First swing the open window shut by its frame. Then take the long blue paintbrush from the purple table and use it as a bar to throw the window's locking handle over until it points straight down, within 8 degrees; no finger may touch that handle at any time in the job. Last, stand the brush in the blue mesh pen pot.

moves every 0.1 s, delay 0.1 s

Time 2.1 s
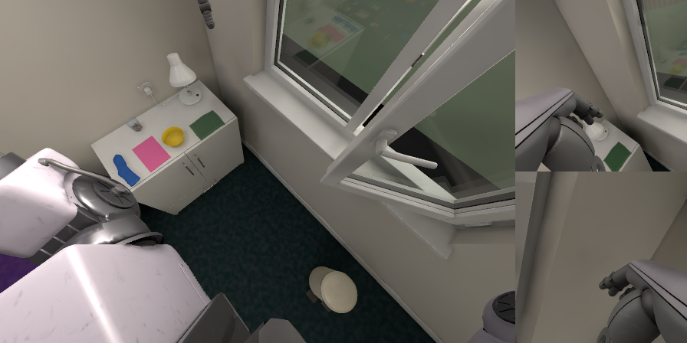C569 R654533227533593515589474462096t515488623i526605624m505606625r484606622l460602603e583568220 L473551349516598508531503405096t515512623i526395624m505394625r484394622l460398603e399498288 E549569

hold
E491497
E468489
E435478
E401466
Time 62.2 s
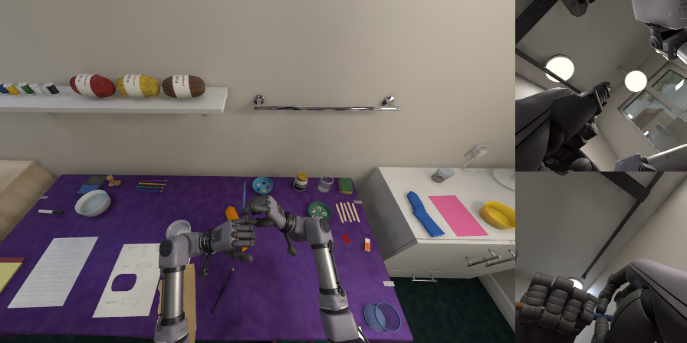C550 R486626311400500497499403523000t515538608i522555609m505545564r488543557l472539552e551655232 L499635294597522505477597509000t564404579i522452567m505451566r488453562l471451566e448657217 E494550

Li500500498m500500498r500500498
Li500500498m500500498
Li500500498m500500498r500500498l500500499
Ri500497498 Li500500498m500500498
Rt501501500i500499500 Li500500498m500500498r500500498
Rt500499500i500501500 Li500500498m500499498l500500499
Li500500498m500499498
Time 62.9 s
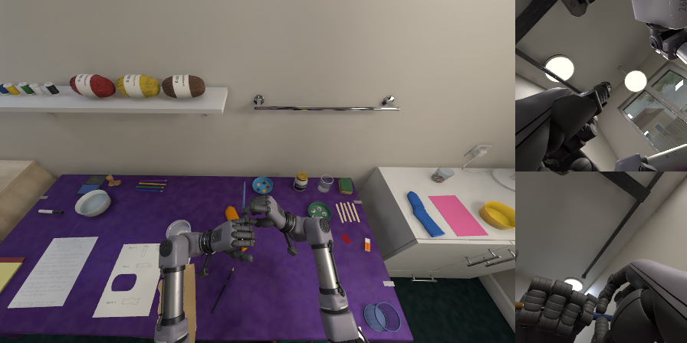C550 R486626311400500497499403523000t515538608i522555609m505545564r488543557l472539552e551655232 L499635294597522505477597509000t564404579i522453564m505452562r488454559l471451565e448657217 E494550

Rt500499500i500501500 Li500500498m500499498r500500498
Rt500498500i500501500 Li500500498m500499498l500500499
Rt500496500i500503500 Lm500499498
Rt500493500i501507500m500499503r500499503l500499502 Li500499498m500499498r500500498
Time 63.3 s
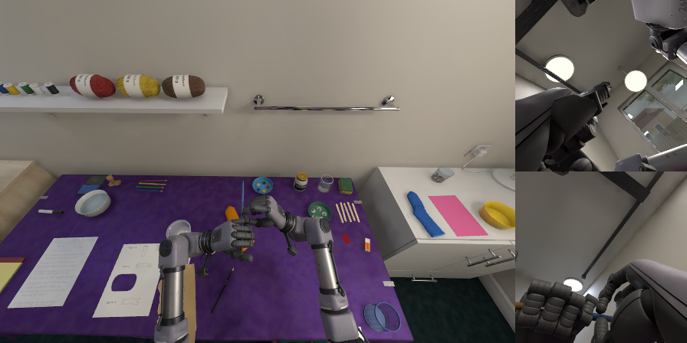C550 R486626311400500497499403523000t515537608i522556610m505545564r488543557l472539552e551655232 L499635294597522506477597509000t564404579i522453561m505452561r488454558l471451564e448657217 E494550

Rt500490502i501510500m500500506r500499505l500499504 Lt497498500m500499497l500500499
Rt500489500i501511500m500500506r500498506l500499505 Lt494497499i500499498
Rt500490501i501509500m500500506r500499505l500499505 Lt493497499i500499498m500499497r500499498
Rm500499505r500499504 Ll500500499
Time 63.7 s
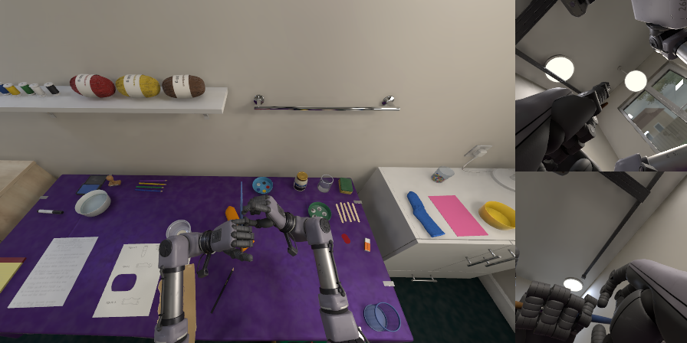C550 R486626311400500497499403523013t515527609i523566610m505544569r489541562l473538556e551655232 L499635294597522506477597509000t562403579i522452559m505453560r488455557l471451563e448657217 E494550

Rt500497500 Lt496499499i500499498m500499497
Rl500500501 Lt497499499r500499498
Rt500500499 Li500499498l500500499
Lm500499497
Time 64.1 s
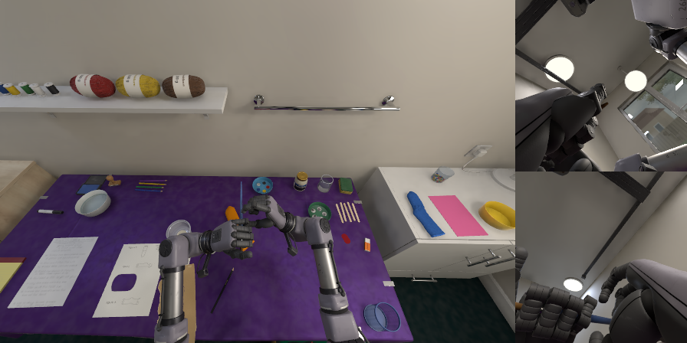C550 R486626311400500497499403523021t515521609i523572610m505543574r489540566l473538559e551655232 L499635294597522506477597509000t555401578i522453558m505454558r488455556l471451562e448657217 E494550

R502500500 Li500499498r500499498
R511500502 Ll500500499
R522501504 Li500499498m500499497
R528503505500500499500 L501500501r500499498
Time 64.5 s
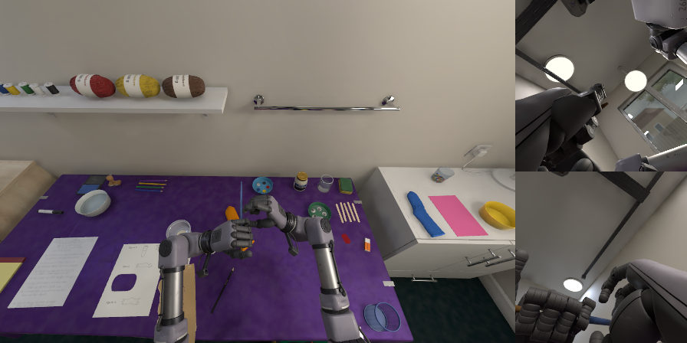C550 R488626311400500497499403523021t515521608i523572610m505543574r489540566l473538559e553655232 L499635294597522506477597509000t554400577i522453557m505454556r488455555l471452561e448657217 E494550

R527506505499501498500 Ll500500499
R519515505496503494500 L500500500m500499498
R509526504493504489500 L500498500m500499498r500499498
R501532502491505487500 L500487500500502501500l500500499
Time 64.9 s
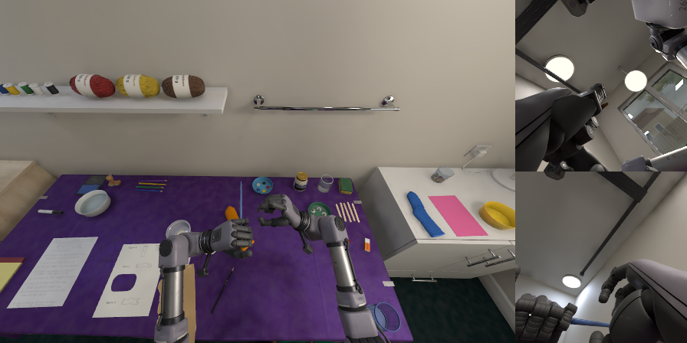C550 R498630314400504498495403525021t515521608i523572610m505543574r489540566l473538559e563655233 L499635294597522506477597509000t554400577i522454556m505455554r488456555l471452560e448657217 E494550

R498534502490506486500 L500473501500505502500
R499533502490508485500 L501459501499507503500r500499498
R503533503491509485500 L502450501499507504500l500500499
R507532503491509486500 L502447498499507504500
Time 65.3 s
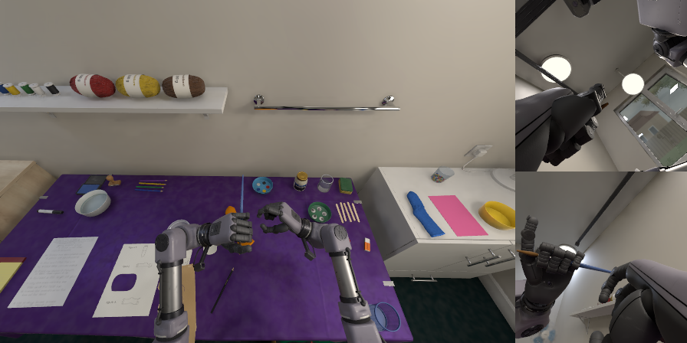C550 R498644315403525505479411540021t515521608i523572610m505543574r489540566l473538559e564657226 L500625294597525499475596510000t554400577i522454556m505455553r488456554l471452559e449655222 E494550

R510530503492510486500 L501449496499507504500r500499498
R512528502493511486500 L501449493499507505500l500500499
R514528502493512487500 L501448490498506506500
R517524502493513488500 L501449487498506506500r500499498
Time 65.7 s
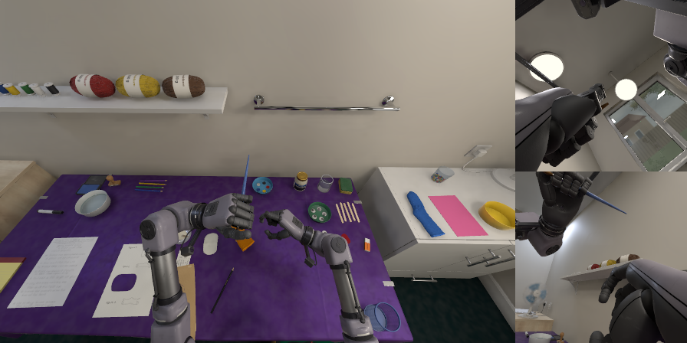C550 R502657316411543513469420552021t515521608i523572610m505543574r489540566l473538559e564659218 L500605293595531490470595511000t554400577i522454556m505455553r488456553l471452559e450650234 E494550

R521520502494514488500 L501451484499505506500l500500499
R524519502495515488500 L502450480499504506500
R525517501496515488500 L502453478498504507500r500499498
R527512500498516489500 L501454475497504507500l500500499
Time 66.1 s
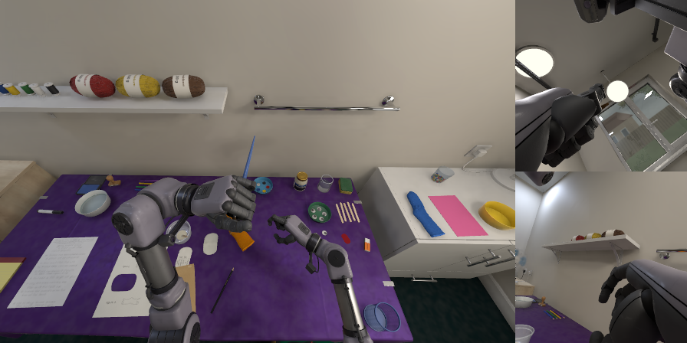C550 R512669318425561526468433567021t515521608i523572610m505543574r489540566l473538559e563660210 L500581285590541482461591512000t554400577i522454556m505455553r488457552l471453557e452643245 E494550

R530507499499516489500 L501457474498503507500
R531503497500516490500 L501466477498501506500r500499498
R533501497501517490500 L501474481498501504500l500500499
R534496495502517490500 L501486489499501502500
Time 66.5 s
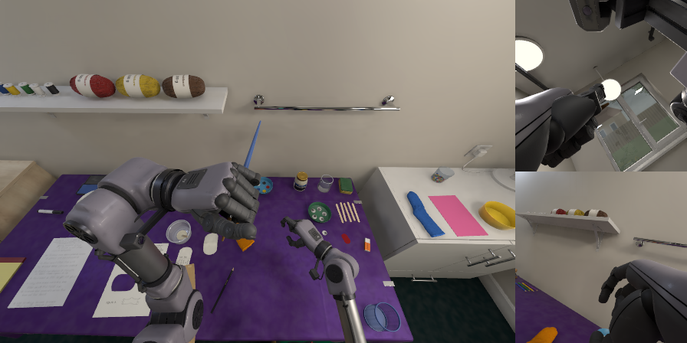C550 R524672318441571538474439575021t515521608i523572610m505543574r489540566l473538559e562660201 L501565276584549477453587511000t554400577i522454556m505455553r488457551l471453557e453634255 E494550

R534490493504516490500 Lr500499498
R534486492505516490500 Ll500500499
R533483491506516490500
R532477488508516491500 Lr500499498
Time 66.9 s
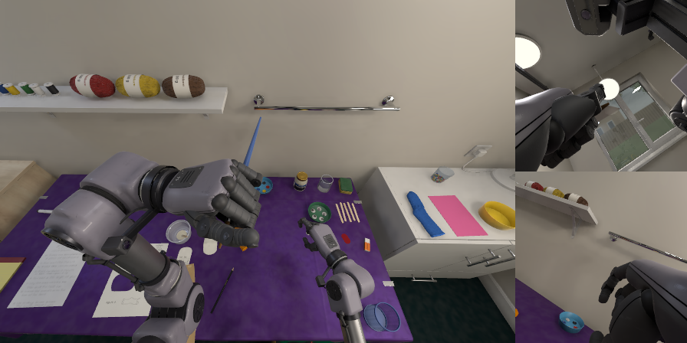C550 R541669316465577554485438577021t515521608i523572610m505543574r489540566l473538559e561659192 L501560272583551476450586511000t554400577i522454556m505455553r488457550l471454556e454631257 E494550

R529473486509514491500 Ll500500499
R525475487508512492500
R518482491506509494500 Lr500499498
R510490496503505496500 Ll500500499
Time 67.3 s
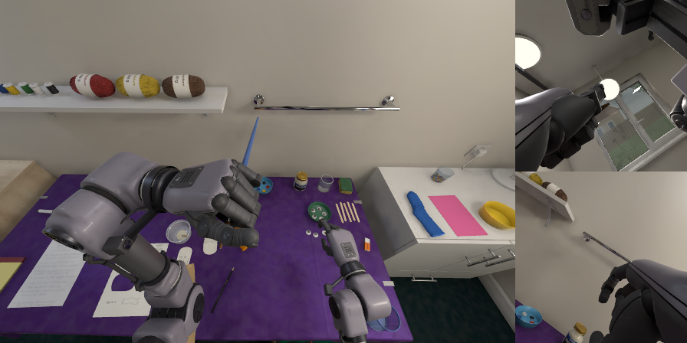C550 R554658311487572568492431572021t515521608i523572610m505543574r489540566l473538559e559657182 L501560272583551476450586511000t554400577i522454556m505455553r488458549l471454555e454631257 E494550

R503497499
Lr500499498
Ll500500499
B500499500
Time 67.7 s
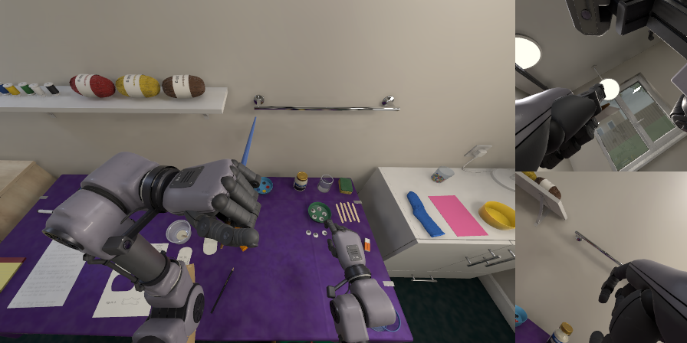C550 R557656310493571570493430571021t515521608i523572610m505543574r489540566l473538559e558657181 L501560272583551476450586511000t554400577i522454556m505455553r488458548l471455554e454631257 E494550

Lr500499498 B500496497
L500500500 B500489492
Ll500500499 B500481486
B500473481
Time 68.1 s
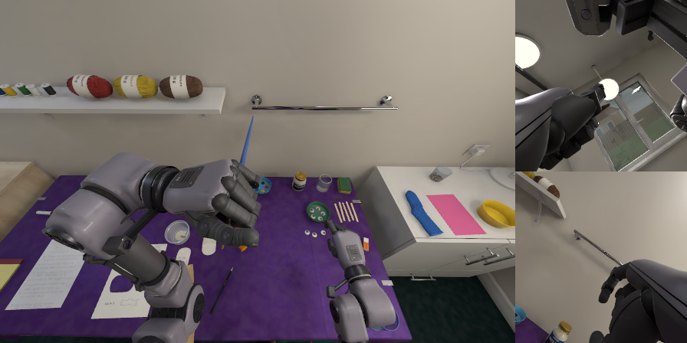C550 R557656310493571570493430571021t515521608i523572610m505543574r489540566l473538559e559657181 L501560272583551476450586511000t554400577i522454556m505455553r488458547l471455553e454631257 E494550

B500466476
B500460471
Ll500500499 B500453466
B500447462
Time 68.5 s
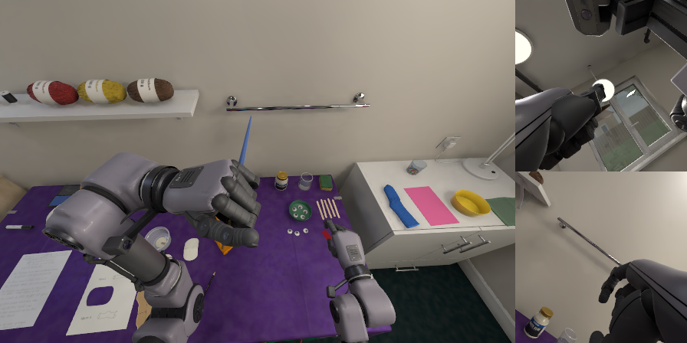C550 R557656310493571570493430571021t515521608i523572610m505543574r489540566l473538559e559657181 L501560272583551476450586511000t554400577i522454556m505455553r488458547l471456552e454631257 E494550

B499442458
B499438455
Ll500500499 B499433452
B499432450
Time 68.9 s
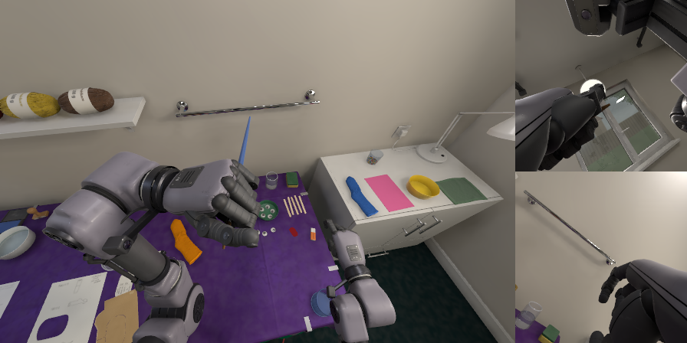C550 R557656310493571570493430571021t515521608i523572610m505543574r489540566l473538559e559657181 L501560272583551476450586511000t554400577i522454556m505455553r488458547l471456551e454631257 E494550

B498430449
B498427447
B498426447
Ll500500499 B498428448
